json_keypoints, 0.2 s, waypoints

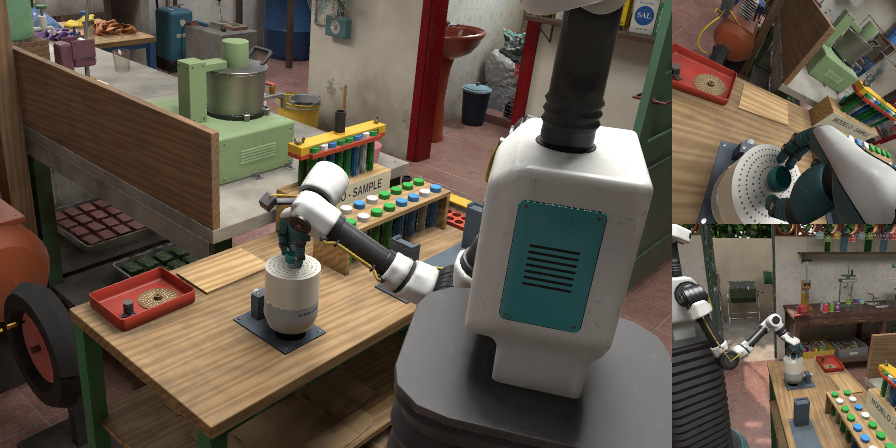R 445 -373 191, 0 -1 -100, 64 -77 1, 40, tips 15 19 125, 23 74 125, 6 74 125, -10 40 66, -21 39 60. Base. Camera 42 842 881, 23 -87 -43, -96 -28 6
{"arm": {"points": [444.7, -371.4, 311.2, 426.0, -349.9, 190.8, 464.2, -396.1, 191.5], "thumb": [15.0, 19.3, 124.6], "index": [23.5, 74.2, 124.9], "middle": [6.2, 74.2, 125.0], "ring": [-9.8, 40.5, 66.2], "little": [-21.4, 38.7, 59.9]}, "base": [0.0, 0.0, 0.000]}

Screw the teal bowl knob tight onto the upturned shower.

{"arm": {"points": [442.8, -373.3, 312.7, 416.6, -362.9, 192.3, 472.4, -384.1, 193.1], "thumb": [15.7, 19.9, 124.0], "ring": [-9.8, 40.5, 66.3], "little": [-21.2, 38.6, 59.9]}, "base": [0.1, 0.1, 0.000]}
